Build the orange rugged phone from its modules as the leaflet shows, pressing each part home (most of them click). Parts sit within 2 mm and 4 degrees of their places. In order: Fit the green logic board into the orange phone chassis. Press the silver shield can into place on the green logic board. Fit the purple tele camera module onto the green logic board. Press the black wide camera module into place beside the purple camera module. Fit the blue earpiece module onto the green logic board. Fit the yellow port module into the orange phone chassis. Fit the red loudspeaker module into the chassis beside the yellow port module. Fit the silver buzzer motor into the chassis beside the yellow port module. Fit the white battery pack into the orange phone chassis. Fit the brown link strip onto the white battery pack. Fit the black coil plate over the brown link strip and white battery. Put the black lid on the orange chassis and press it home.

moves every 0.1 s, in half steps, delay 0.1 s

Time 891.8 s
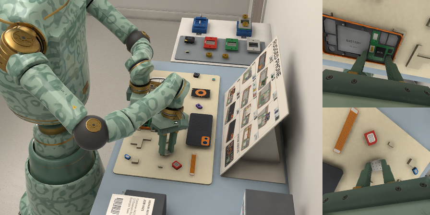C538 R500732480488596476420476445025e452680446 L480730519501600500484500401045e476695589

L500496500500500500466
L500500500
L503500499
L510500493
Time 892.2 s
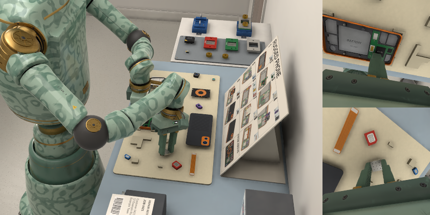C538 R500732480488596476420476445025e452680446 L481730519501600500484500401000e476694589

L516500490
L510508492
L503514497
L500510500
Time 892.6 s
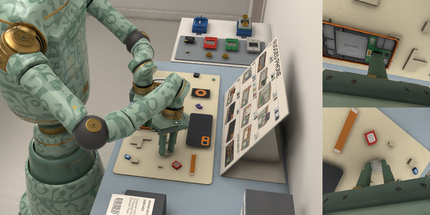C538 R500732480488596476420476445025e452680446 L483731518501600500484500401000e476694588

hold
hold
L500492500
L501476503502500501535
L510472516
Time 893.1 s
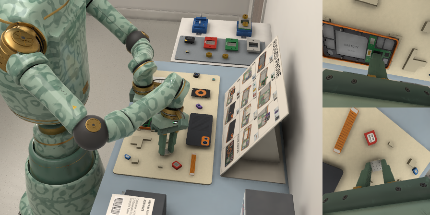C538 R500732480488596476420476445025e452680446 L483730518501600500484500401000e476694588

R500498500 L523476532500502500500
R500486500 L538482555500506500500e531480556
R498472504502496501500 L553484575500508500500
R489472524505484503500 L564486591500506500500
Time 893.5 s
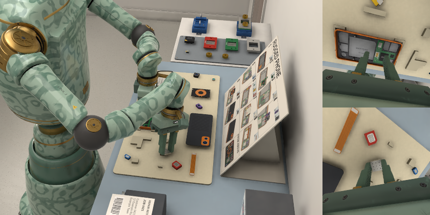C538 R500731480488596476420476445025e452680446 L488725525501600500482500402035e482689594

R480480548510470502500 L569488598500506500500
R467488582516452503500 L572492601500508500500e504500583
R454494609522438501500 L571496603500508500500e495504577
R449500620525434498500 L571498603500506500500e490504570
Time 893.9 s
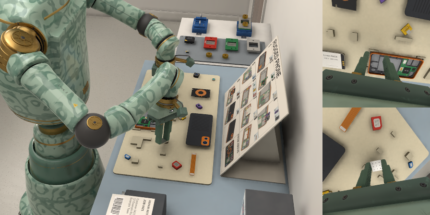C538 R496726490491598481435480427025e453679447 L503722545501600500477500403035e485688613

R450506618525436498500 L571500603500506500500e489504563
R461510594521448497500 L572504601503506499500e487506553
R475512563517462497500 L573508600503506499500
R488508532510480498500 L566510592501508498500
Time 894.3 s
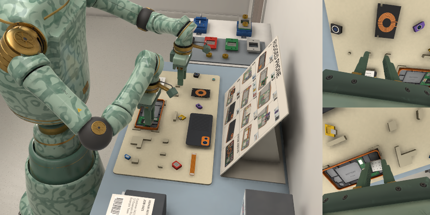C538 R486727514499600497475496403025e452690455 L519723568500600500472500404035e482689627

L556512583501508498500
L543514564
L530512540500502500500
L514508517
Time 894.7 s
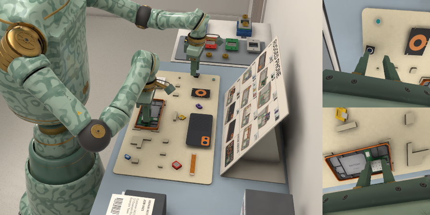C538 R485728518500600501484501401025e451693457 L532725587500600500467500405035e480690634

R498500499 L502504505501502498500
L498500499
hold
hold
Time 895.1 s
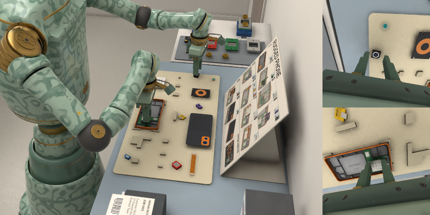C538 R485728518500600501484501401025e451693457 L534727589501600500466500406035e479690634

hold
hold
L499498497
hold
L500498500
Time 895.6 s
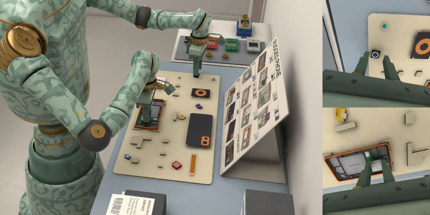C538 R485728518500600501484501401025e451693457 L534726589501600500466500406035e479690634

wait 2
R494504499
R489510499
R492514498
R498514499500500500510
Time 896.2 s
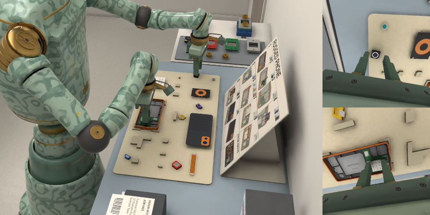C538 R484729518500600501484501401025e450694457 L534726589501600500466500406035e480690634

R500508500500500500505
hold
hold
hold
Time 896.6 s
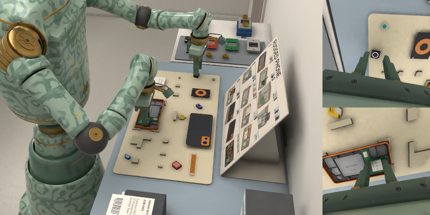C538 R483731518500600501484501401030e449695457 L534726589501600500466500406035e480690634

hold
R500496500
R500492500500500500470
hold
R497496501
hold
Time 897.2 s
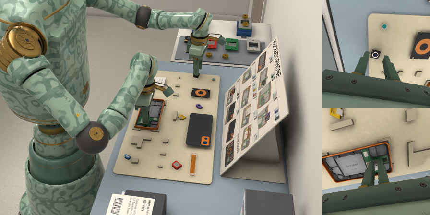C538 R483730518500600501484501401000e449694457 L534726589501600500466500406035e480690634

R500500500
R500508500e490514507
R497516501
R497520501
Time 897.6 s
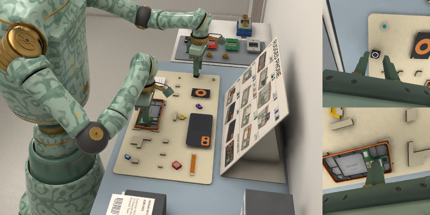C538 R483731518500600501484501401000e448695457 L534726589501600500466500406035e479690634

R498524499
R498526499
hold
hold
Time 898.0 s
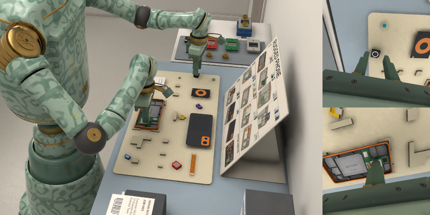C538 R483731518500600501484501401000e448696458 L534726589501600500466500406035e479690633

R498500499
R500478500499502502526
R515470507502510501500
R530474516501520498500
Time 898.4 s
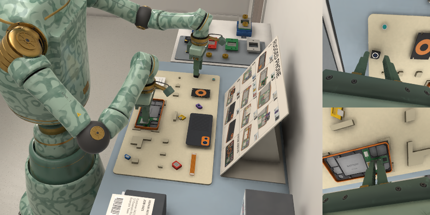C538 R484728518499600501482501402022e450694457 L534726589501600500466500406035e479690634

R553482524500532500500
R574486532500542500500e540484551
R590490539500546500500
R597492542501548498500
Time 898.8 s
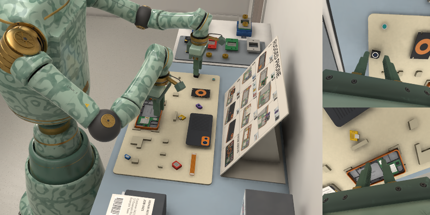C538 R497725524499600501457500410026e457689464 L534726589501600500466500406035e479690634

R601494544501548498500
R601498544501546498500
R593504541501546498500
R583506536500546496500
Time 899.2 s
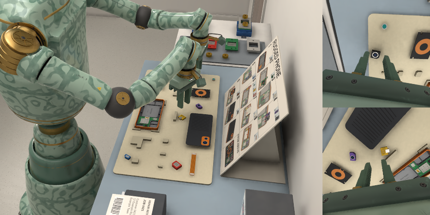C538 R519725534498600501428500430026e467683482 L534726589501600500466500406035e480690634

R563508527500538496500
R543510517499526497500
R522506510499514497500
hold
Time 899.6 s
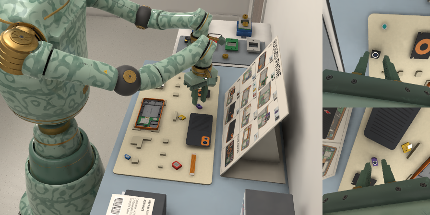C538 R531727539498600501413499450026e471675499 L534726589501600500466500406035e480690634

hold
R499500497
R498502499
R498512504
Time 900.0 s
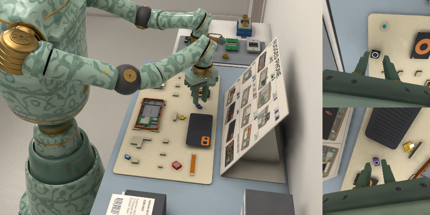C538 R531727539499600501413500451026e471675499 L534726589501600500466500406035e480690634

R496522505
R497522503
R497516501
hold
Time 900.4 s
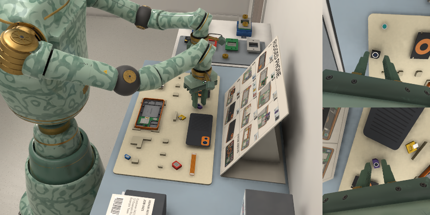C538 R531732540499600501413500451026e470677500 L534726589501600500466500406035e480690634

R500500500
hold
R500500500501498498484
hold
R498500499500500500500
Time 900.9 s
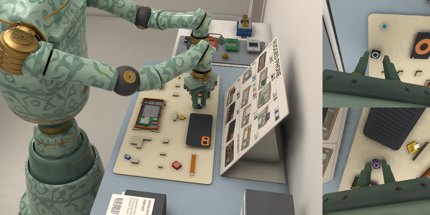C538 R531732540500600501413501450015e470677500 L534726589501600500466500406035e480690634

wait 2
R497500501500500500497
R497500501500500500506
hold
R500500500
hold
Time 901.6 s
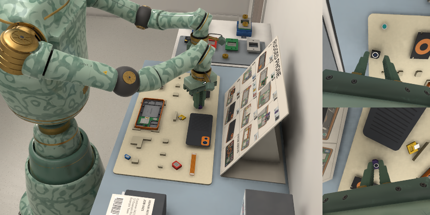C538 R531732540500600501413501450013e470677500 L534726589501600500466500406035e480690634

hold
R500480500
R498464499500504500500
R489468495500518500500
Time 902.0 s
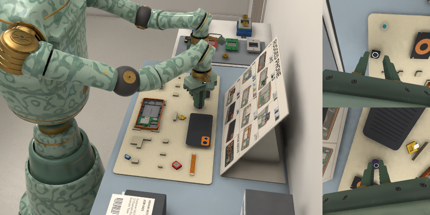C538 R531731540500600501413501450013e470677500 L534726589501600500466500406035e480690634

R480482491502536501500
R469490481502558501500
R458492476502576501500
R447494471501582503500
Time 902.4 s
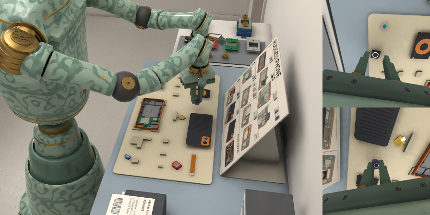C538 R527726538501600502403501476014e469679493 L534726589501600500466500406035e480690634

R442496469501584503500
R441496466501584503500
R441498466501584503500
R440500468501584503500
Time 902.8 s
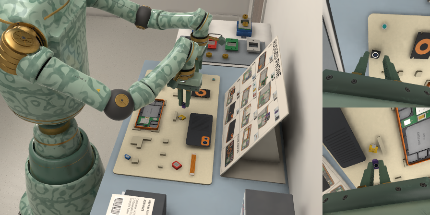C538 R515725531501600502407501538013e466684479 L534726589501600500466500406035e480690634

R440502468501584503500e482496439
R441504466501586503500e480496442
R443506467500586504500e480492442
R447508471501584503500e482488448
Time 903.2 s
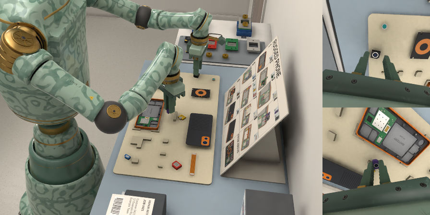C538 R503725524502600501449500586013e461684464 L534726589501600500466500406035e479690634

R453508474501580503500e482488454
R464508479501566503500e485490466
R475508486501548503500e488494479
R487506494499526502500
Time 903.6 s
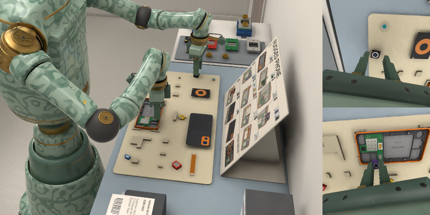C538 R493727518500600501504499600013e457682455 L534726589501600500466500406035e480690634

hold
hold
hold
R500502500
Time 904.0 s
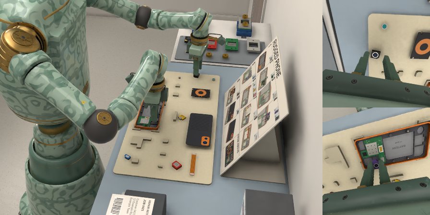C538 R491728517500600501516499599013e457681454 L534726589501600500466500406035e479690634

R498508499500498500500 L497500501
R498512499 L497510503
R500514500 L496520505e489518495
R499512502 L497520503
